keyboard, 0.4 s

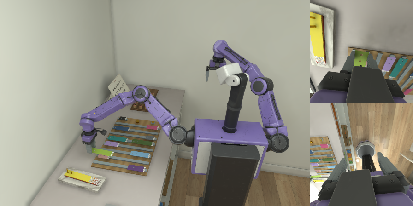R 385 729 1431, 0 100 0, 100 0 -9, 94. L -366 1055 1146, -2 100 1, 24 0 97, 39. Base. Camera 1998, 1 54 84, 100 -1 0

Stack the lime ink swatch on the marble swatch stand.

L> a54 s71 e3 j2 x6
